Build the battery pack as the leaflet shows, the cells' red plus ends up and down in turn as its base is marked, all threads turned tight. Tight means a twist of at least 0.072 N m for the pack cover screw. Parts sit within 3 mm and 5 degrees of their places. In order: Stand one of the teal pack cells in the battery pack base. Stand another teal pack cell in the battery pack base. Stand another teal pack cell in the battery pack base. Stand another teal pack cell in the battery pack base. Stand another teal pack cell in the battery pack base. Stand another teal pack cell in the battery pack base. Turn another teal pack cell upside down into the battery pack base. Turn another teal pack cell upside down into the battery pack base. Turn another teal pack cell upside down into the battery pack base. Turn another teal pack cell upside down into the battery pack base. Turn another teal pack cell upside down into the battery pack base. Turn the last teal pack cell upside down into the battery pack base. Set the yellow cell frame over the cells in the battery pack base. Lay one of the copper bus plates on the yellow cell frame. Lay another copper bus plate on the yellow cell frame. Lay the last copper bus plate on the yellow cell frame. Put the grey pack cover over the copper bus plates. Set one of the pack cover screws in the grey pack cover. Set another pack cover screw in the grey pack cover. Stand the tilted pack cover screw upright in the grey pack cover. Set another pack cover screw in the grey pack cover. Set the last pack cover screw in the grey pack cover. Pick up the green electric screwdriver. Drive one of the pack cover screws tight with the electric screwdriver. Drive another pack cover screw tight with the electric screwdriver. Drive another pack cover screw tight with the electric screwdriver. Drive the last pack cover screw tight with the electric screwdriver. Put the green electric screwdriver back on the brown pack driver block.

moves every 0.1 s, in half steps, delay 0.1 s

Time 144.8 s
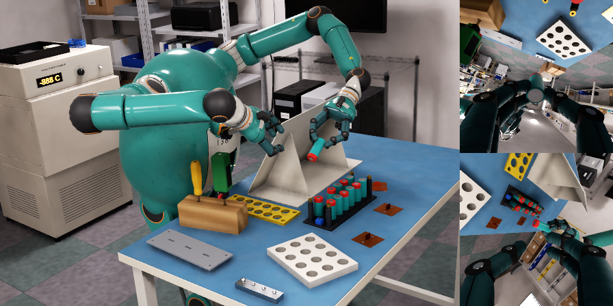C521 R521621590554558560489434574028t500477646i512522647m488522647e416590568 L552638622444551435582526450016t500518645i512484646m488485646e568573724

R479492488475500522500 L500508506513500491500
R475488486471500527500 L500510508515500490500
R473490486471500527500 L502514509516498488500
R475492486472500525500 L502518509522498483500
R477490487472500525500 L501520511526498481500
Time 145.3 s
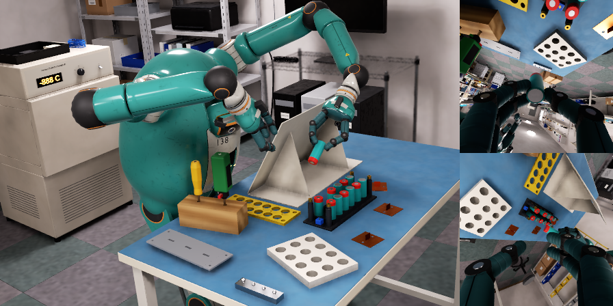C521 R516620587542578547500449586028t500477646i512522647m488522647e418587568 L553640624449562441585525453016t500518645i512484646m488485646e565568722

R475490486471500527500 L502522513530496477500
R475492486471500527500 L502524515530496477500e459464463
R476492489471500527500 L502524515530496477500e466476467
R476492489471500527500 L504526514530496477500e468484466
R476494489472500525500 L505524512530496477500e469488464
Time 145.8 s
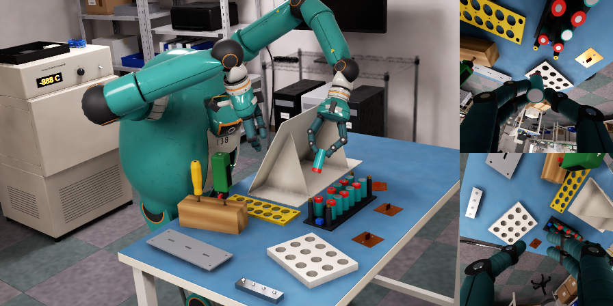C521 R507618582518596520510478597028t500477646i512522647m488522647e427584567 L554648629467586461591518462016t500518645i512484646m488485646e553557710

R478494489474500524500 L502524513530496477500e466490461
R482494491479500521500 L500526515530496477500e464494458
R485494494483500514500 L500526513530498477500e468502459
R492498498491500508500 L502530513529498479500e469510456
L503532511527496479500e469514456
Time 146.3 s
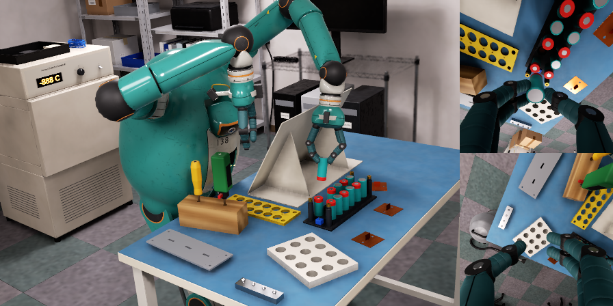C521 R502616579501600500512500599028t500477646i512522647m488522647e432583567 L555656633487598486594508468016t500518645i512484646m488485646e544557699

L502534509522496483500e480518467
L500534506514498489500e494522477
R500502500 L499522504
L500504500502500499500
hold
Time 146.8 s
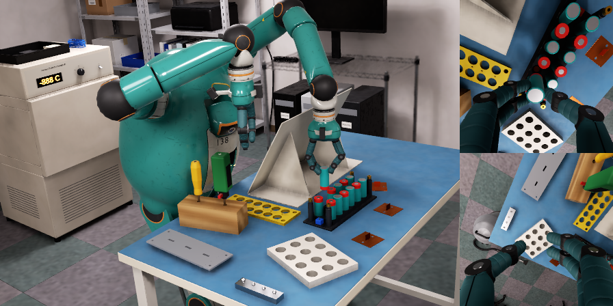C521 R502616579500600500512500599028t500477646i512522647m488522647e433583567 L556663635498600500596502471016t500518645i512484646m488485646e542561694

hold
L499518502e514514502
L499536502e523528500
L502548501e526538497
L502550499e522538496
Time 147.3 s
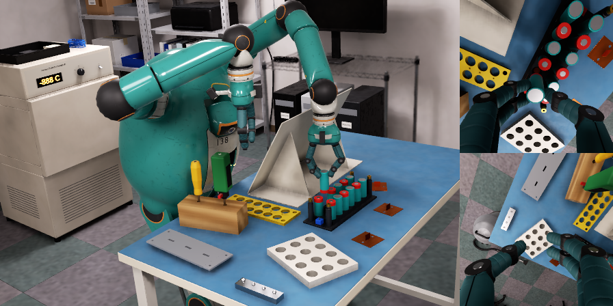C521 R502616579500600500512500599028t500477646i512522647m488522647e433583567 L556668635498600501596502471016t500518645i512484646m488485646e546566693

R500500500 L500550500
L498542499
L498528499
L499516502
L502510501
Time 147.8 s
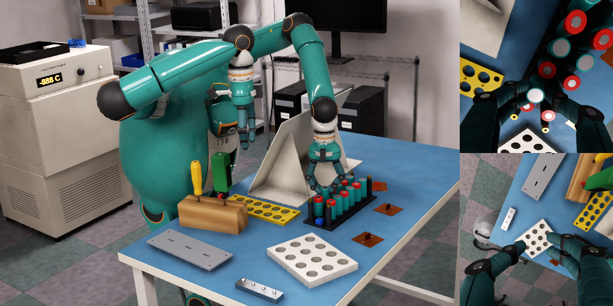C521 R502616579500600500512500599028t500477646i512522647m488522647e433583567 L555679635498600501596502471016t500518645i512484646m488485646e547572691

L500512500
hold
hold
hold
L500500500
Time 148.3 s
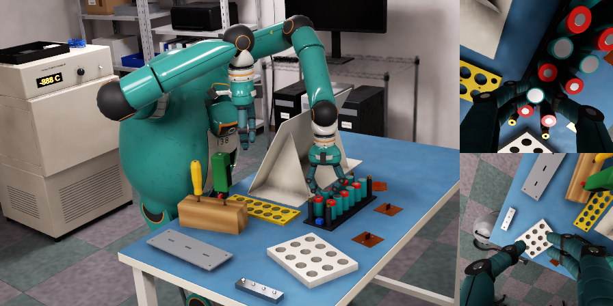C521 R502616579500600500512500599028t500477646i512522647m488522647e433583567 L556681635498600501596502471016t500518645i512484646m488485646e548574691

hold
L500506500
L500512500t500488495i500510496m500509496
L500510500t500496499i500503499m500503499
Lt500501500i500499500m500499500
Lt500502500i500498500m500498500
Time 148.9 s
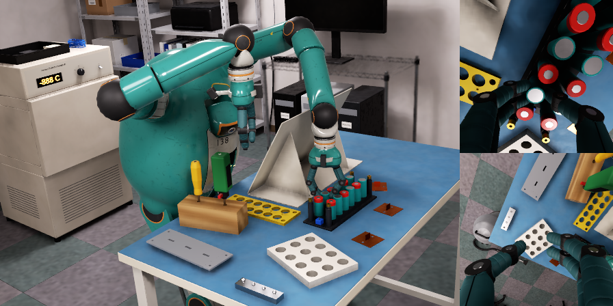C521 R502616579500600500512500599028t500477646i512522647m488522647e433583567 L556683635498600501596502471017t500518645i512484647m488484646e548575691

Lt500503500i500497500m500497500
Lt500503500i500497500m500497500
hold
hold
L500498500
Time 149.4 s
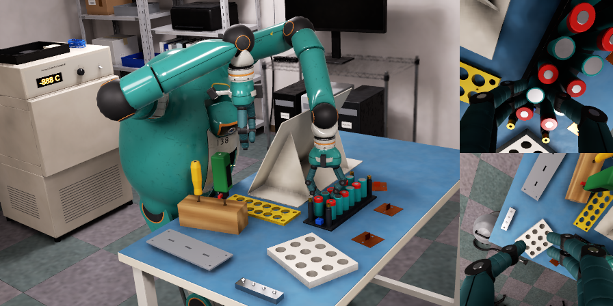C521 R502616579500600500512500599028t500477646i512522647m488522647e433583567 L556683635498600501596502471025t500522645i512480647m488481647e548575690

L500484500
L500466500
L500442500
L500424500t500499500i500499500m500498500
L500414500t500499500
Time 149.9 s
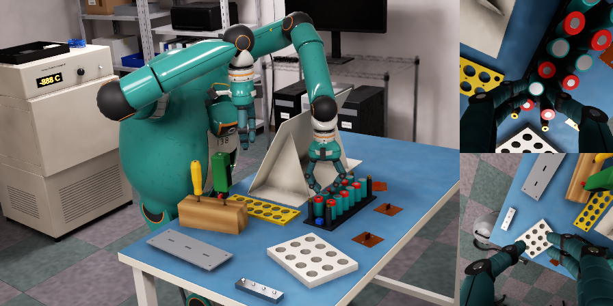C521 R502616579500600500512500599028t500477646i512522647m488522647e433583567 L556676635499600501596502471026t500523645i512480647m488480647e547570693

L500412500t500501500i500499500
L500414500t500501500
L500418500
L500434500
L500456500
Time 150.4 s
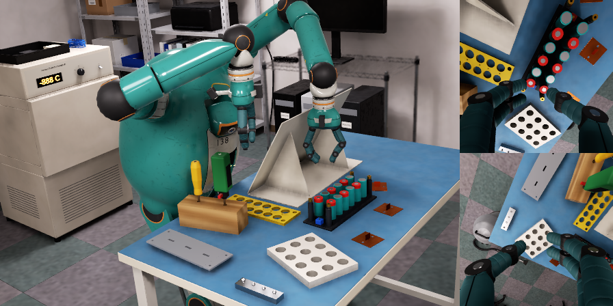C521 R502616579500600500512500599028t500477646i512522647m488522647e433583567 L556652635499600501596501471027t500523645i512479647m488478647e545557699

L500478500
hold
hold
hold
B499499499
B496495496
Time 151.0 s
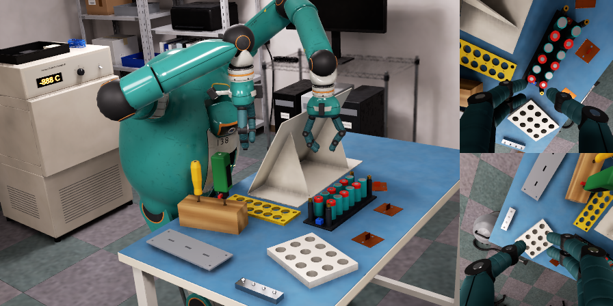C521 R502616579500600500512500599028t500477646i512522647m488522647e433583567 L556646635498600501596502471027t500523645i512479647m488478647e544555701

B492490492
L496500499500500500500 B488484487
B484479483
B481475480
B478472477
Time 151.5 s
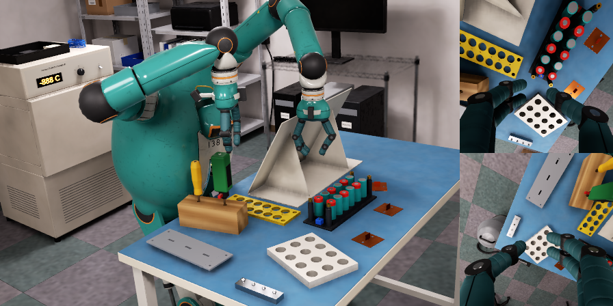C521 R487616574500600500517500599028t500477646i512522647m488522647e415583564 L544646628498600501594502466027t500523645i512479647m488478647e533555692

B475469474
B474467473
B473466472
B472465471
B472465470
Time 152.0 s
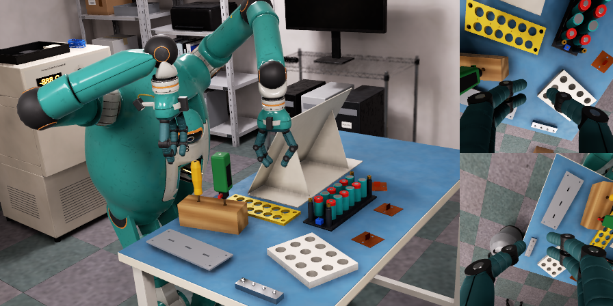C521 R453616564500600500527500596028t500477646i512522647m488522647e378583562 L514646611498600501590502457027t500523645i512479647m488478647e510555677

B473466472
B475468473
B477470475
B479473478
B482477482
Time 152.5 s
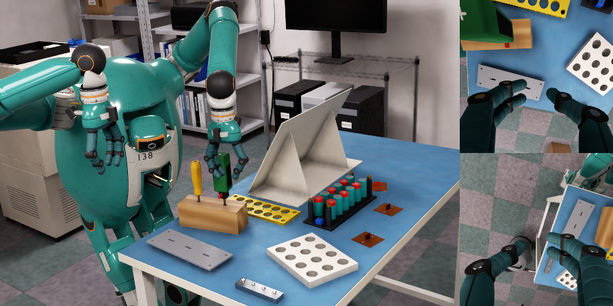C521 R420616558500600500536500593028t500477646i512522647m488522647e350583563 L485646599499600501586502449027t500523645i512479647m488478647e490555666

B486482485
L502500501 B489486488
B493491492
hold
hold
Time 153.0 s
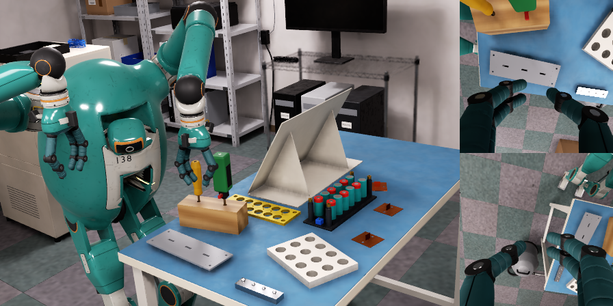C521 R401616556500600500541500591028t500477646i512522647m488522647e332583564 L469646594499600501583502444027t500523645i512479647m488478647e477555660

hold
hold
hold
hold
hold
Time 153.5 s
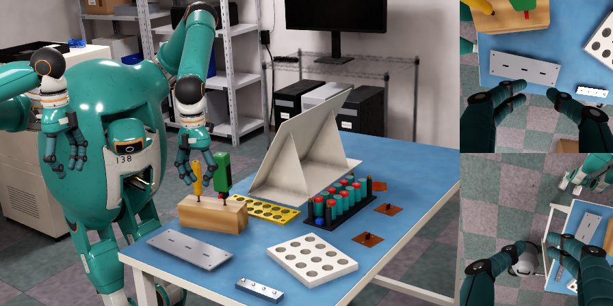C521 R401616556500600500541500591028t500477646i512522647m488522647e332583564 L469646594499600501583502444027t500523645i512479647m488478647e478555660

hold
L513502500500508500500t500504500i500495500m500496500
L528504498500516500500t500513500i500487500m500487500
L545506496500524500500t500520500i500480500m500480500
L556508495500532500500t500525500i500475500m500475500
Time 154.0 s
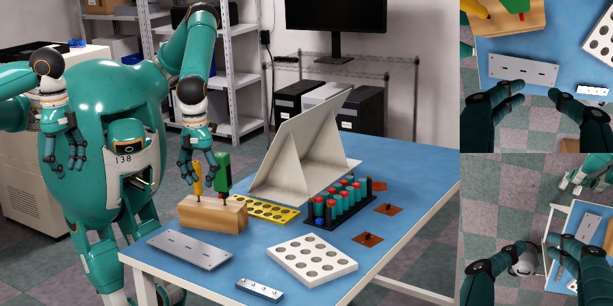C521 R401616556500600500541500591028t500477646i512522647m488522647e332583564 L472647594499600501579502439037t500528645i512474647m488474647e479556660

L560510495500536500500t500523500i500477500m500477500
L562508495498536499500
L561508497498536499500t500507500i500492499
L561510499500536500500i500497499
L558512507500536500500
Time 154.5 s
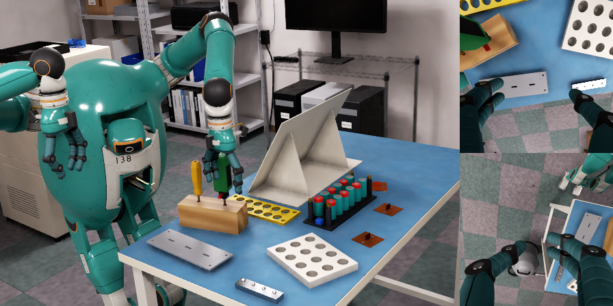C521 R401616556500600500541500591028t500477646i512522647m488522647e331583564 L488649592499600501556501417094t500557646i512445647m488445647e489564662

L556512514498536499500
L554510522499536498500
L550510529501536498500
L546512534500536500500
L547514539500536500500
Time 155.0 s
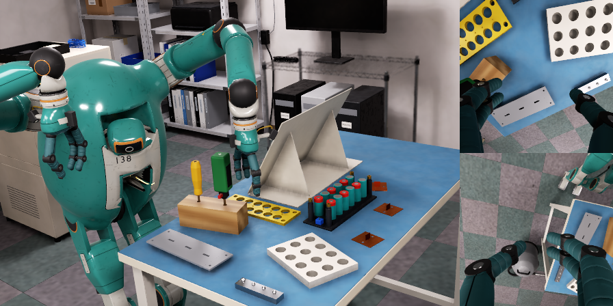C521 R401616556500600500541500591028t500477646i512522647m488522647e331583564 L504652598499600501521501402095t500557646i512444646m488444647e500569668

L544514542500536500500e529500536
L540512543500536500500
L535510546500536500500
L527512552500536500500
L519512556500536500500
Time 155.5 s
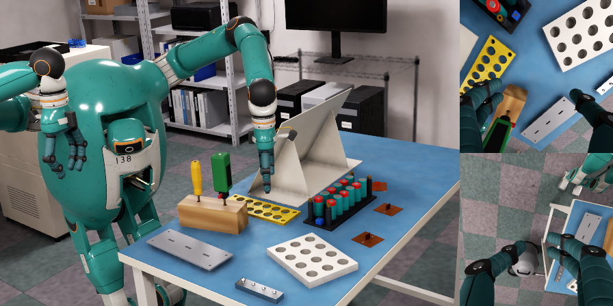C521 R401616556500600500541500591028t500477646i512522647m488522647e332583564 L514655608499600501490501401096t500557646i512444646m488444647e506569677

L512510558500536500500
L507508560500536500500
L503508561500536500500
L502512563500536500500
L500516565500534500500e513492554
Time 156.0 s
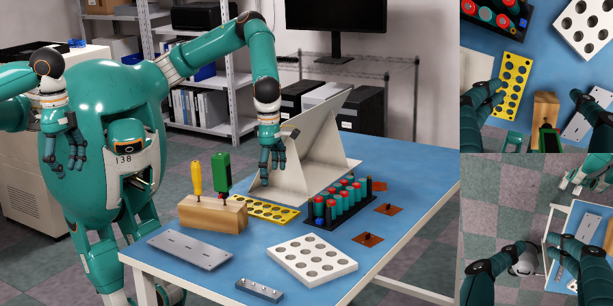C521 R401616556500600500541500591028t500477646i512522647m488522647e331583564 L518658626500600500453500412096t500557646i512444646m488444647e514567695

L492530562500528500500
L481544557500522500500
L473558548
L470560537e512522510
L473558530500500500500e514530508
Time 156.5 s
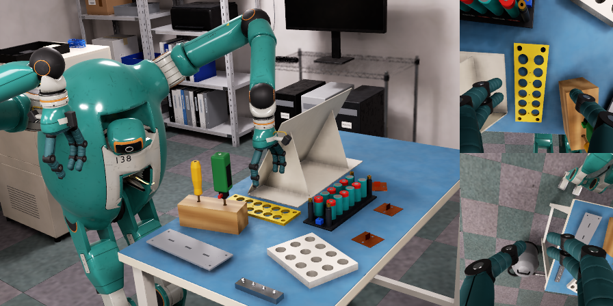C521 R401616556500600500541500591028t500477646i512522647m488522647e331583564 L513669641500600500437500423096t500557646i512444646m488444647e517570703

L477554529e513528506
L481550528e510522503
L482548526e512528503
L486540521e512532508
L488536519e509528505
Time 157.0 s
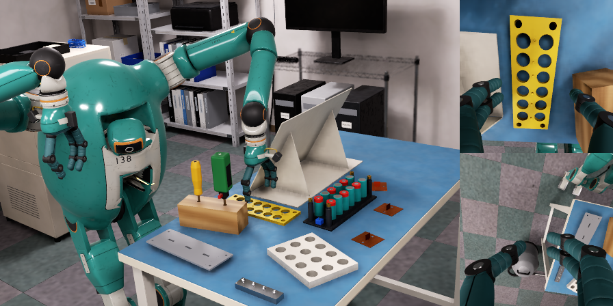C521 R401616556500600500541500591028t500477646i512522647m488522647e332583564 L508682648500600500437500423096t500557646i512444646m488444647e520576704

L495520511
L497508503
hold
L500500500
L502502501
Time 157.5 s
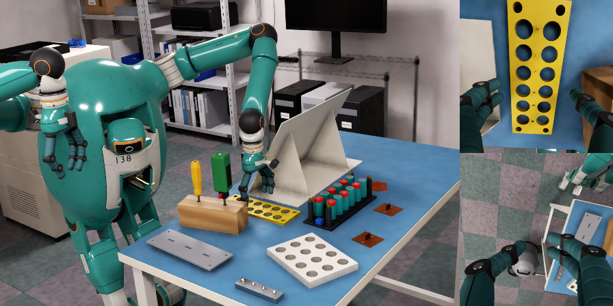C521 R401616556500600500541500591028t500477646i512522647m488522647e332583564 L506687651500600500437500423096t500557646i512444646m488444647e521579705

L501514502502500499500
L503526505505500497500
L503530503503500497500
L502528501
L500524500
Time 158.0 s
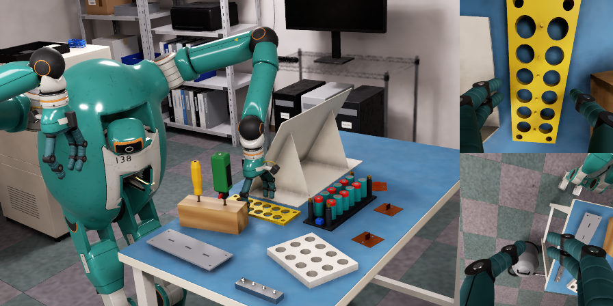C521 R401616556500600500541500591028t500477646i512522647m488522647e332583564 L507693651501600502437502423096t500557646i512444646m488444647e521582702

L500518500
L500512500
L500510500
hold
Lt500494500i500505500m500503500
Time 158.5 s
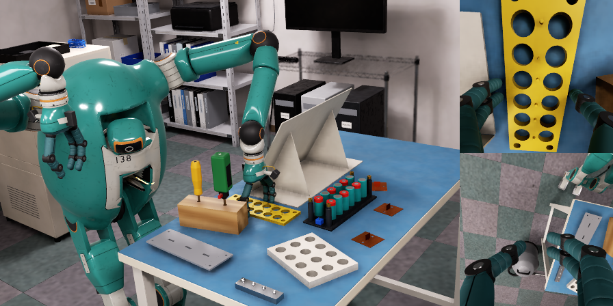C521 R401616556500600500541500591028t500477646i512522647m488522647e331583564 L507696651501600501437501423095t500557646i512444646m488444647e522584701

L500508500t500493500m500504500
Lt500494500i500505500
Li500505500m500505500
Li500501500m500505500
Lm500505500
Lt500500501m500506500
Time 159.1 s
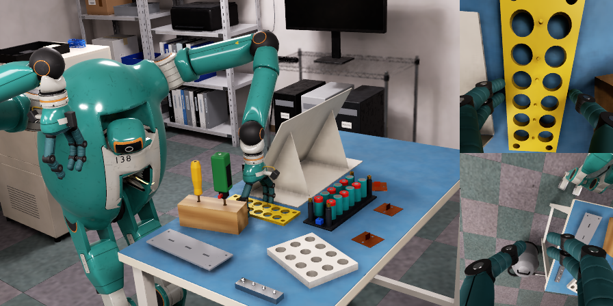C521 R401616556500600500541500591028t500477646i512522647m488522647e332583564 L506696651501600501437501423090t500555645i512449646m488447646e522585701

Lm500506500
Lm500506500
Lt500495501i500503501m500502501
Lt500491501i500506501m500505501
Lt500489500i500507500m500506500
L501506502m500506500
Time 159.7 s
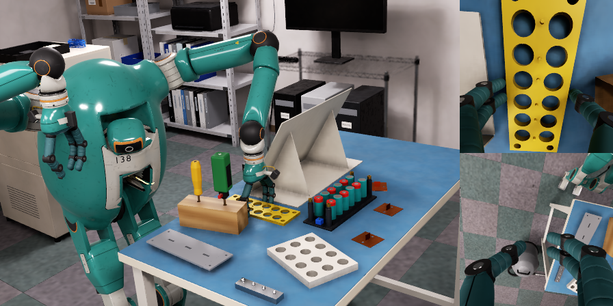C521 R401616556500600500541500591028t500477646i512522647m488522647e332583564 L507696651501600501437501423088t500555645i512449647m488450647e522585701

L503498503t500489500i500507500m500507500
L503488503
L501470498
L496454493
L494444492
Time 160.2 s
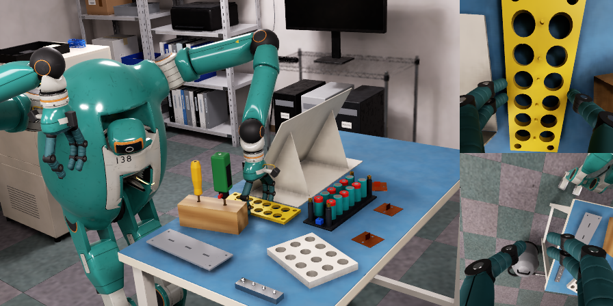C521 R401616556500600500541500591028t500477646i512522647m488522647e331583564 L507692651501600502437502423084t500553645i512452647m488452646e521581703

L496438491e489462509
L503432482
L511430476
L524434467
L540438457
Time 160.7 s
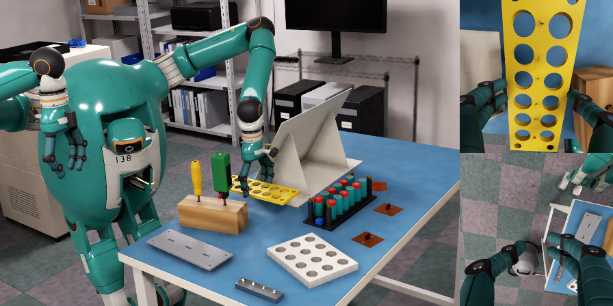C521 R401616556500600500541500591028t500477646i512522647m488522647e331583564 L508674646502600502437502423084t500553645i512452647m488452646e519573706

L556454450502498501500
L568474447502492501500
L565492463500480500500
L559500484500468500500e500508485
L551502498501462498500e500504494
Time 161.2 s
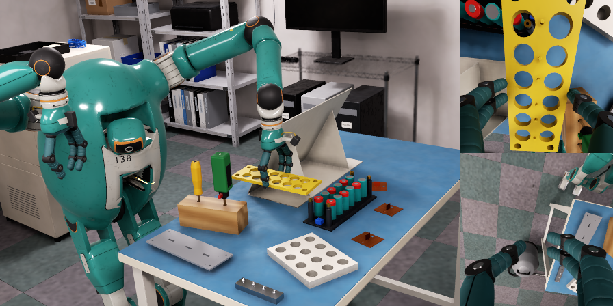C521 R401616556500600500541500591028t500477646i512522647m488522647e331583564 L522666635501600503443503418084t500553645i512452647m488452646e519574701

L544502505499462498500e502504499
L542504506499462498500
L540506507500462500500
L540502507500462500500
L541504510501462498500
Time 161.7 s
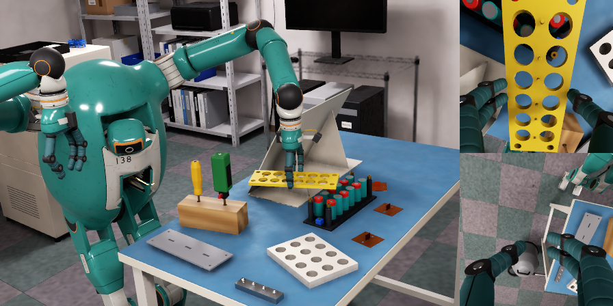C521 R401616556500600500541500591028t500477646i512522647m488522647e332583564 L536667636500600503479503402084t500553645i512452647m488452646e519576700

L540506507501464498500
L538504507500464500500
L540504507500462500500
L540504507500462500500
L540504507501464498500
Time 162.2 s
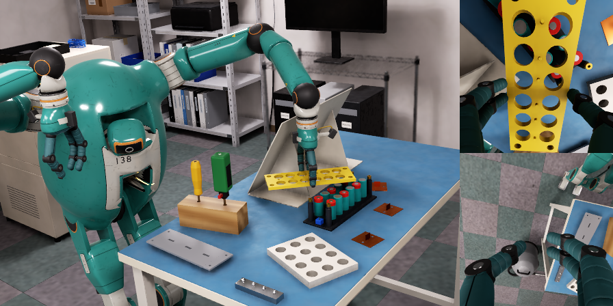C521 R401616556500600500541500591028t500477646i512522647m488522647e332583564 L546668638500600503511503401084t500553645i512452647m488452646e520579699

L540504507501464498500
L540504507500462500500
L540504507500462500500
L540504507500462500500
L540504507501462498500e499516481
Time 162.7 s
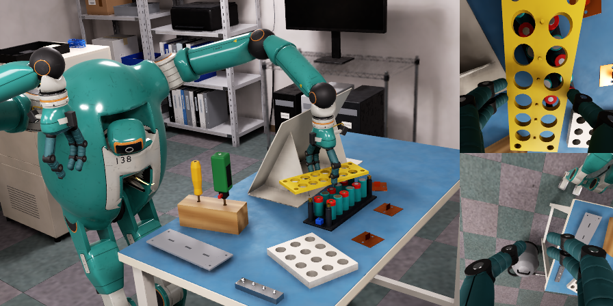C521 R401616556500600500541500591028t500477646i512522647m488522647e332583564 L557669640499600503545504411084t500553645i512452647m488452646e521583697

L540506507501464498500e497518480
L538508507500466500500e499524481
L529518506500472500500
L520520504500482500500
L510510501501490498500
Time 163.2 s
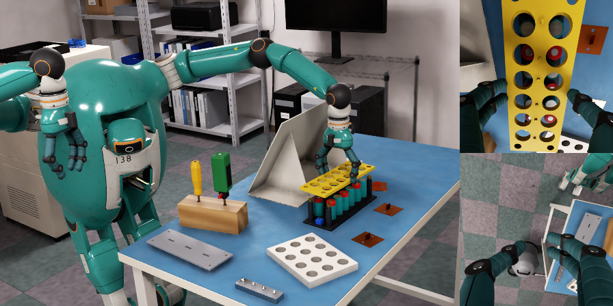C521 R401617556500600500541500591028t500477646i512522647m488522647e332583564 L567672642498600503572504431084t500553645i512452647m488452646e521591692

hold
hold
hold
L499510498498500499500
L499518498496502499500
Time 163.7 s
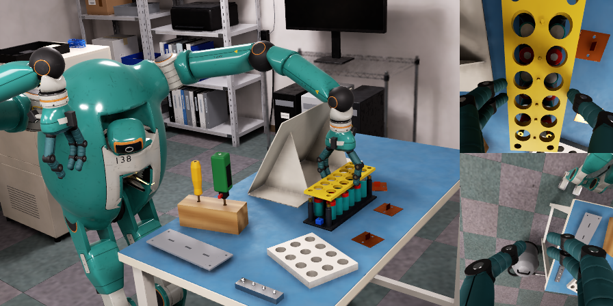C521 R401616556500600500541500591028t500477646i512522647m488522647e332583564 L568673642498600503575504433084t500553645i512452647m488452646e521591691

L499520498
L501512498498500499500
L500508500
L500506500
hold
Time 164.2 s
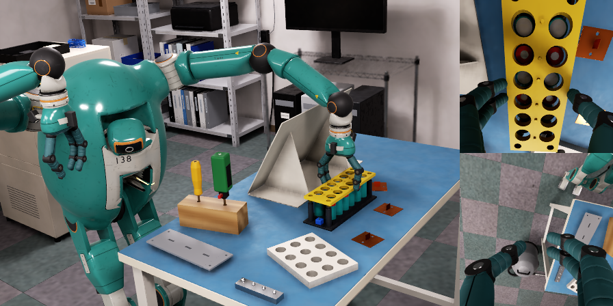C521 R401616556500600500541500591028t500477646i512522647m488522647e332583564 L568678641499600501574502433084t500553645i512452647m488452646e521593692

hold
hold
L500504500
L500510500
L500514500
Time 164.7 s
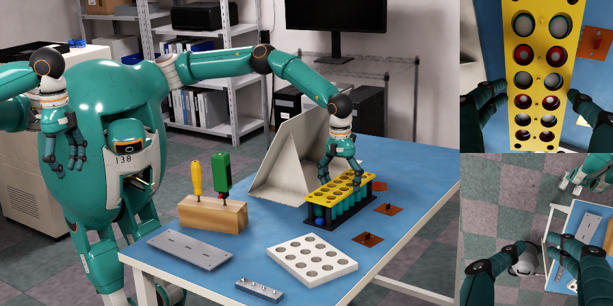C521 R401616556500600500541500591028t500477646i512522647m488522647e332583564 L568679641499600501574502433084t500552645i512452647m488452646e521593692

L500512500t500493500i500505500m500506500
L500508500t500498500i500502500m500502500
Lt500501500i500499500m500499500
Lt500502500i500498500m500498500
Lt500503500i500497500m500497500
Lt500504500i500496500m500496500
Lt500505500i500493500m500493500
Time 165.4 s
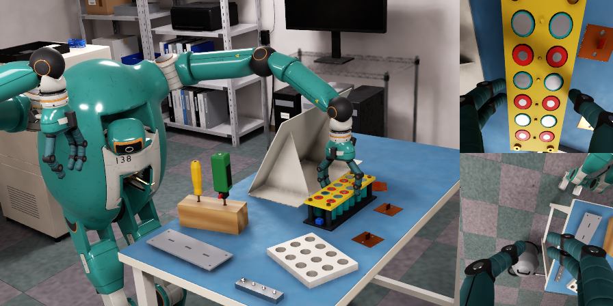C521 R401616556500600500541500591028t500477646i512522647m488522647e332583564 L568681641499600501574502433089t500556645i512449647m488449646e521595691

Lt500503500
hold
hold
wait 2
L500496500
L500480500
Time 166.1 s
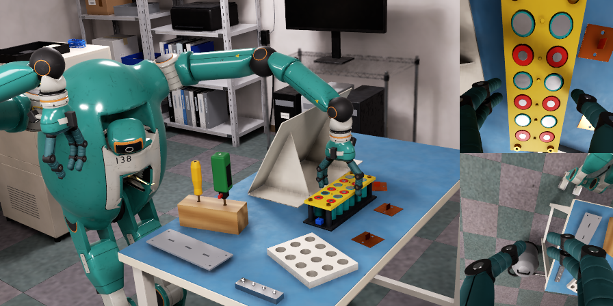C521 R401616556500600500541500591028t500477646i512522647m488522647e332583564 L568681641499600501574502433099t500559645i512443647m488443646e521595691

L500462500
L500454500
L500458500
L500474500
hold
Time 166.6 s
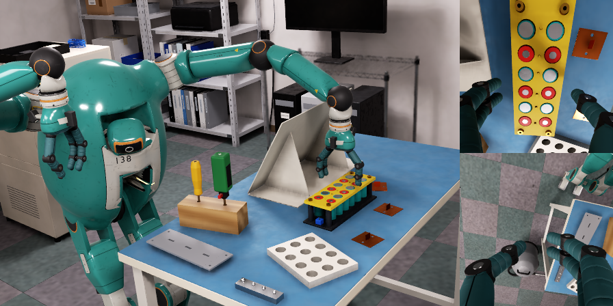C521 R401616556500600500541500591028t500477646i512522647m488522647e332583564 L568671641499600501574502433099t500559645i512443647m488443646e521589693

hold
hold
hold
B502504495
B506510487
L502502501 B510517477
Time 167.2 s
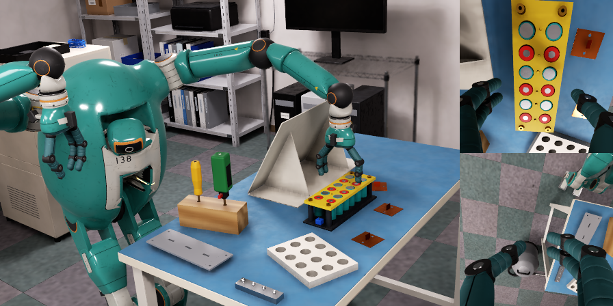C521 R401616556500600500542500591028t500477646i512522647m488522647e331583566 L568670640499600501573502432099t500559645i512443647m488443646e523589691

L504504501500500500500 B513523470
B516528463
B518530459
B520532456
B520533455
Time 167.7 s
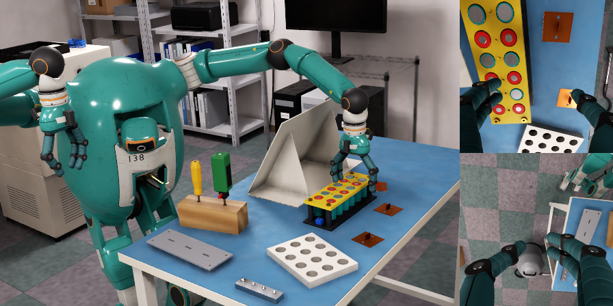C521 R400616559500600500552500586028t500477646i512522647m488522647e332583576 L576671623499600501565502424099t500559645i512443647m488443646e536589680

B519531457
B517528461
B514524467
B511519474
B507512483
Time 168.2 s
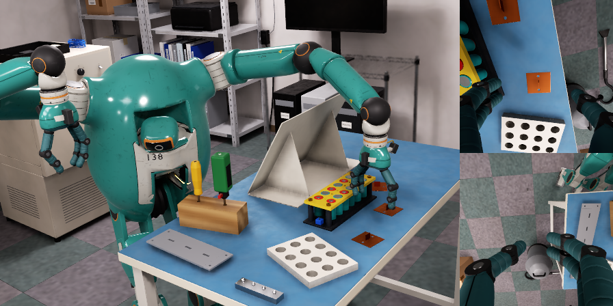C521 R400616563500600500565500576028t500477646i512522647m488522647e335583592 L583671597499600502552502415099t500559645i512443647m488443646e554589659

B503505492
hold
hold
hold
hold
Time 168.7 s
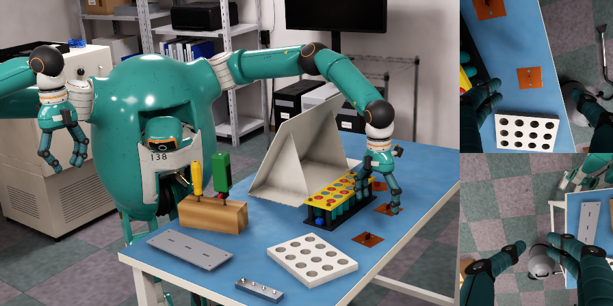C521 R399616563500600500567500574028t500477646i512522647m488522647e335583593 L583671594500600502550502413099t500559645i512443647m488443646e555589657

L500502500500492500500t500493500i500503500m500503500
L496500501500482500500t500485500i500511500m500511500
L494498500500474500500t500486500i500512500m500512500
L493500502500468500500t500492500i500512500m500512500
L493502502500464500500i500512500m500512500
